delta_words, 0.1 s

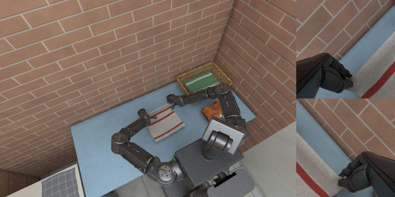R 85 1250 728, -9 99 12, -59 -15 80, 0, tips 13 30 105, 18 43 106, 2 41 104, -11 38 102, -23 39 92. L -125 1251 614, -5 99 14, 32 15 -93, 0, tips 13 -31 105, 19 -44 106, 4 -44 106, -10 -38 102, -23 -40 92. Base. Camera 1328, -6 85 52, 100 7 0

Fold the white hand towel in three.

R right 17 up 15 near 30 tipaway 3 ccw 1 tipleft 2t504528487i498482491m502494497r500500500 L right 17 up 15 near 30 tipaway 4 cw 1 tipleft 1t504472486i498516492m500508496r500499500l500500500 B500500500
